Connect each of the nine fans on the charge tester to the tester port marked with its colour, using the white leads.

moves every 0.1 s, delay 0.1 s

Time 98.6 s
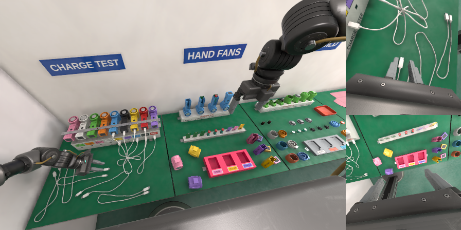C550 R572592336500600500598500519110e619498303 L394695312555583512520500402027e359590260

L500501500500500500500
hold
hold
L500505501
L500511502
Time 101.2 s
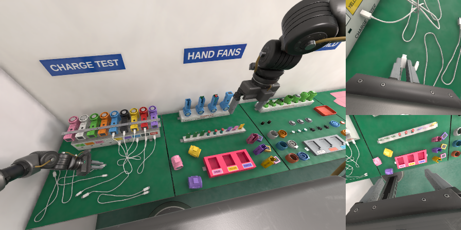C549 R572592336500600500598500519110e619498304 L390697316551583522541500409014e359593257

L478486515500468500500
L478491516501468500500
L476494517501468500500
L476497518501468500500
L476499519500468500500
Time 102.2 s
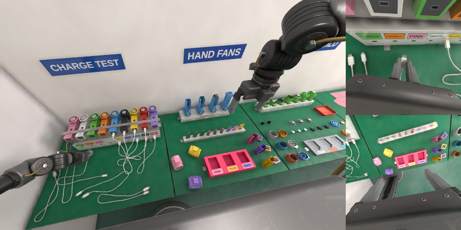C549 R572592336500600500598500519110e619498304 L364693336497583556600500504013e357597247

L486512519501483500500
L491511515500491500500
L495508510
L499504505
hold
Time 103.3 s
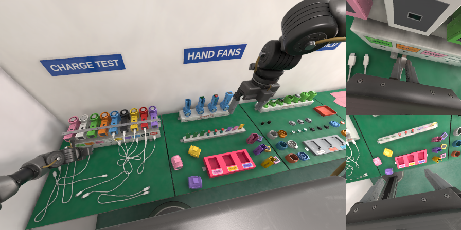C549 R572592336500600500598500519110e619498304 L360698342488583555598500520013e363602254

L499500505
L499500505
L499499506
L499500507
L498500510
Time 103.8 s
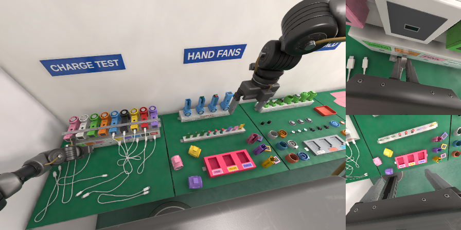C549 R572592336500600500598500519110e619498304 L359698345489583555598500520013e364603257

L497499513
R500500502 L497500516
L497500518
L497500519
L496500520
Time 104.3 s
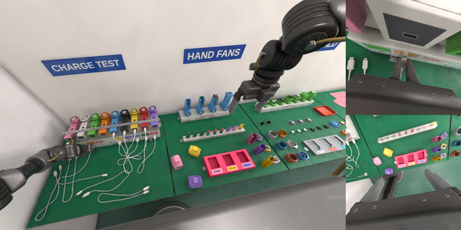C549 R572591337500600501598500519110e619498305 L359698348489584553598501520013e365603261

hold
R499502505 L497500519
hold
hold
hold
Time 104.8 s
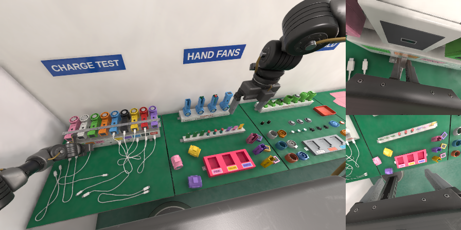C549 R572592337500600501598500519110e619498305 L359698348489585552598501520013e366603262

R497501505 L499500511
L500500505
L501500502
R499501502 L501500499
L501500499
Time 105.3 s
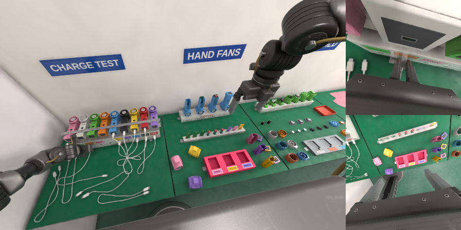C549 R572592336500600500598500519110e620498304 L359698346488583554598501521013e366603258

hold
L501500499
R500500500
hold
L501499498500500500511
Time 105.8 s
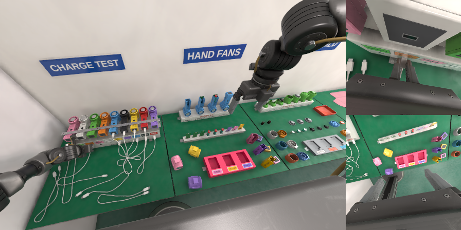C550 R572592336500600500598500519110e619498304 L359698346488583555598500520013e365603257

R501500499
hold
L500500500
L501499498
L501495495
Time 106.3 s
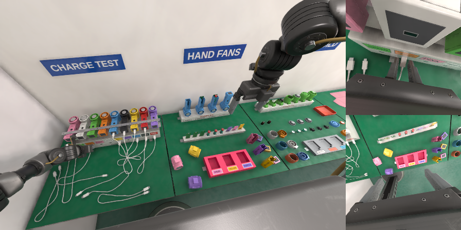C549 R572592336500600500598500519110e619498304 L359698346488583555598500520024e365603257

L503489489500503500500
L508484482500508500500
L512482475501515500500
L517482471501522500500e478477476
L521485469501528499500
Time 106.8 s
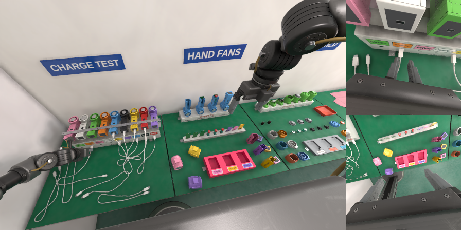C549 R572592336500600500598500519110e619498304 L363691337496582557600501505024e358598249

L523489470501532499500
L525493471501533499500
L525495472501533499500
L525498472501533499500
L525500473501534499500
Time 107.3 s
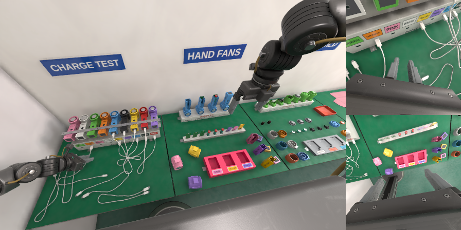C549 R572592336500600500598500519110e619498304 L376687322528581551587500451024e351589240

L525503474501534499500
L525505476501534498500
L524508476501533498500
L523509478500532499500
L520511481500528499500e509502528
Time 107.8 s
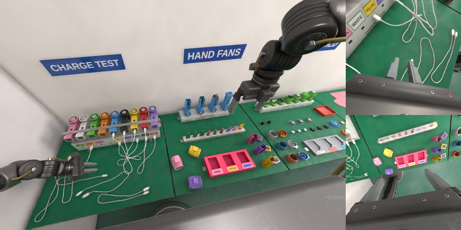C549 R572592336500600500598500519110e619498304 L389689309554579527544500410024e352588244

L516512485500524499500e511504528
L510513490500517499500
L506512494
L503509497500502500500
L501505498
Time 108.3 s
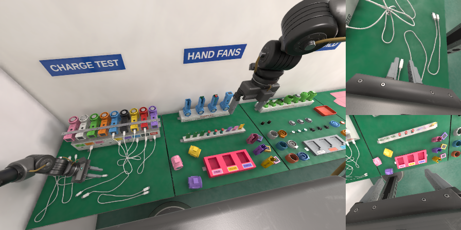C550 R572592336500600500598500519110e619498303 L395696303561579509515500401024e357591255

hold
hold
hold
L500505501
L499511501500500501500
L499516501
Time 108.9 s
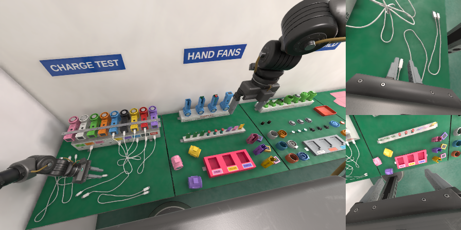C549 R572592336500600500598500519110e619498304 L395697303561579509515500401024e357592255

L499518501
L500517501
L501514500
L500509500
L500505500
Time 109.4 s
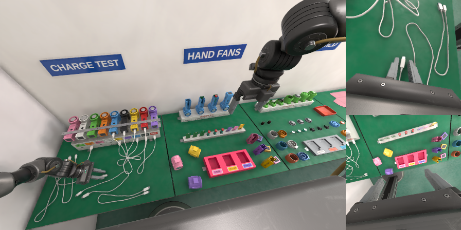C549 R572592336500600500598500519110e619498304 L395706303561579509515500401024e363598259

hold
L500501500
L500500500499500500476
hold
L500500500500500500500
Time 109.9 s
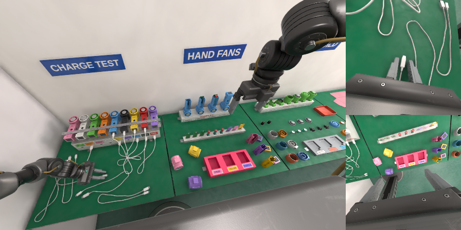C549 R572592336500600500598500519110e619498304 L395707304561579509515500401024e363599259

hold
hold
hold
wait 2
L500496500
L500490500500499500500
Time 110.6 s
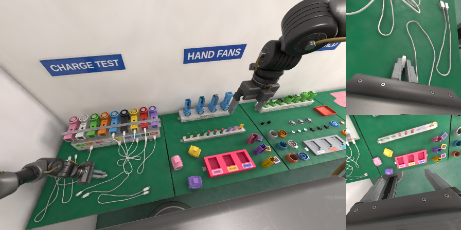C549 R572592336500600500598500519110e619498304 L395706303561579509515500401010e363598259

L500481503500495500500
L500475505500490500500
L500470509500483500500
L500468513500477499500
L499470517500473499500
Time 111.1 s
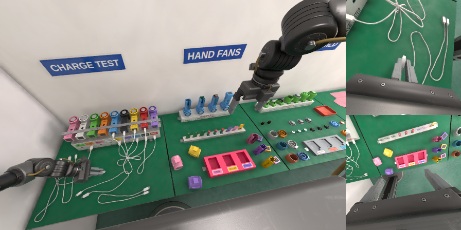C549 R572592336500600500598500519110e619498304 L395693307557579522537500407010e354591248

L498472519501472499500
L499475521501471500500e490489479
L499477521500470500500
L499479522500470500500
L498481523500470500500
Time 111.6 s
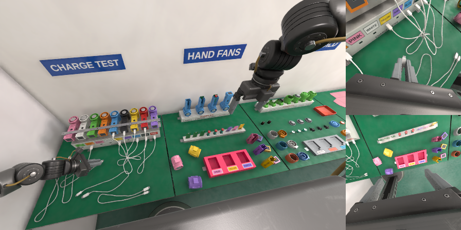C549 R572592336500600500598500519110e619498304 L394681317540579546576500435010e350587239

L498483524501471500500
L498484525501471500500
L497485527500471500500
L497486528500470500500
L497488530500471500500e511510525
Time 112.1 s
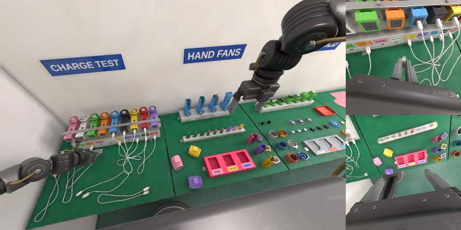C549 R572592336500600500598500519110e619498304 L392673330511579560598500482010e351589240

L496490531500474500500e513509530
L495493531500480500500
L496496528500486500500
L497499521500493500500
L498500513
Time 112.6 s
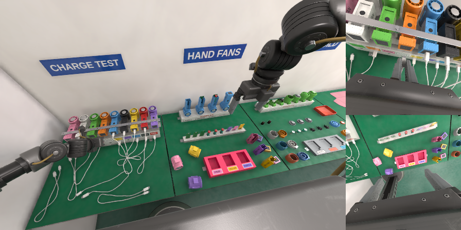C550 R572592336500600500598500519110e619498303 L390669346489579561598499519010e358594254

L498500506
hold
L500500500
hold
hold
L500499503
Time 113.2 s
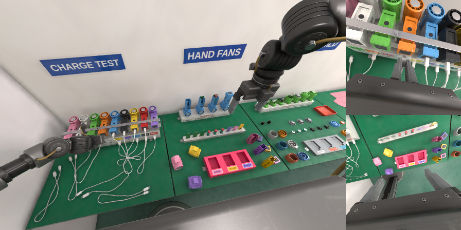C549 R572592336500600500598500519110e619498304 L390669348489579561598499519010e359594256

L499499505
L499499506500499500500
L499500505
L499500506
L499500507
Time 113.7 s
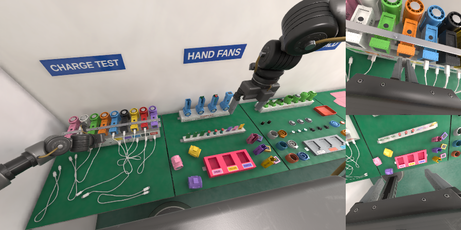C549 R572592336500600500598500519110e619498304 L389669350488579560598499520010e360595257

L498500511
L497500514
L497500517
R500501504 L497500519
L497500520
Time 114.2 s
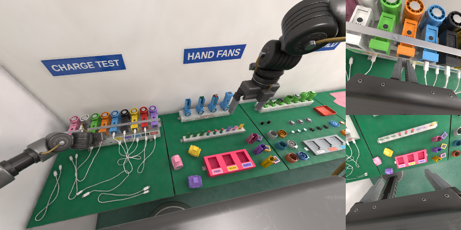C549 R572591337500600501598500519110e619498305 L389669353488580558598500520010e361595262

L496500521
hold
L497500518
L497500518504500500500
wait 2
L498500512
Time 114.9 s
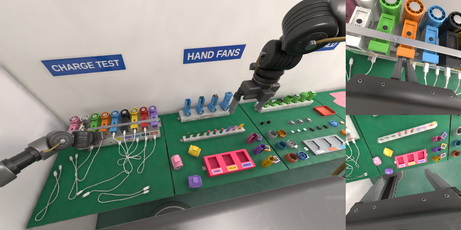C549 R572591337500600501598500519110e619498306 L389669354488580558598500520010e361595263

L500500506
L500500502
R499501503 L501500499502500500500
hold
hold
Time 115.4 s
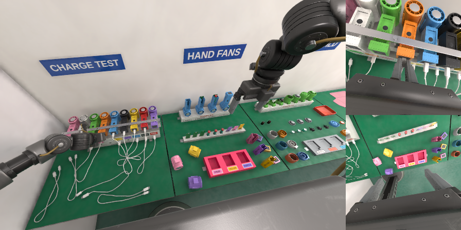C549 R572592336500600500598500519110e620498303 L389669351488579560598500520010e360595258

R500500499
L501500499
L501500499
L501500499500500500514
hold
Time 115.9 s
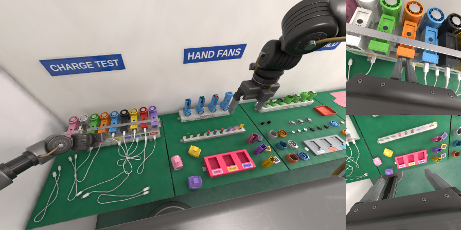C550 R572592336500600500598500519110e619498303 L389669351488578561598500520010e360595258

hold
hold
L500499498
L500498494e496495498
L501495485
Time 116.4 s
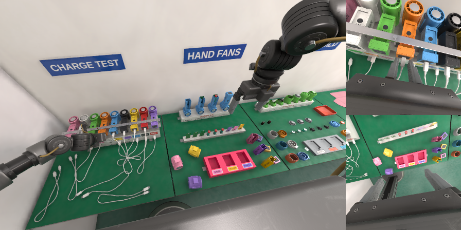C549 R572592336500600500598500519110e619498304 L389669351488578561598500520024e360595258

L501492475
L495492464500499500500
L486494456500497500500
L473499456501494500500
L460506461502490500500
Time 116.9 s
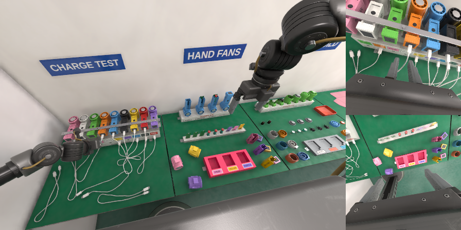C549 R572592336500600500598500519110e619498303 L387665336486579560598500522024e354591247

L452512471502487501500
L447517480502485501500e494493481
L446520489502484501500e497497490
L446522495502484501500
L446525499502485501500
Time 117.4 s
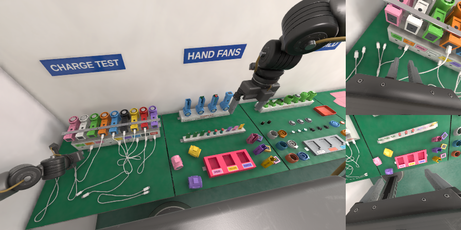C549 R572592336500600500598500519110e619498304 L360673322470576558589500546024e349587233

L446527502502485501500
L449528506501486502500
L453530509501486502500
L461529512501489501500
L470526513501493501500e517519524
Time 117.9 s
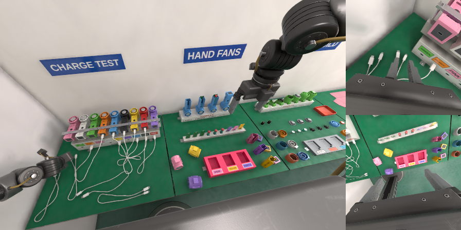C549 R572591336500600500598500519110e619498304 L336686324456574551575500566024e353594237

L482520512501496501500
L491514509500498500500
L498508506
hold
L501501501
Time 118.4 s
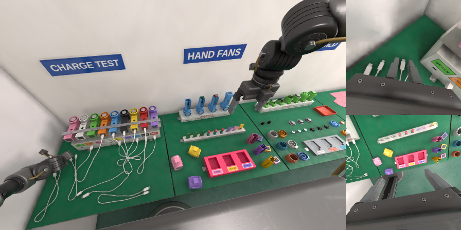C549 R572592336500600500598500519110e619498304 L326696329452573548570500571024e360602246

hold
hold
L500505500
L501511501
L501517501
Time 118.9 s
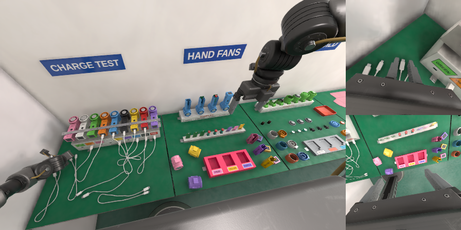C549 R572592336500600500598500519110e619498304 L326697329452573548570500571024e361603247

L501518501
L500517500
L500514500500501501500
L500509500
L501505500500500500500
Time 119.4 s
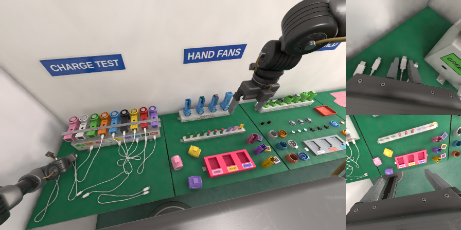C549 R572592336500600500598500519110e619498304 L327706329452573548571500570024e367609251

L500502500
hold
hold
L500500500500500500476
hold
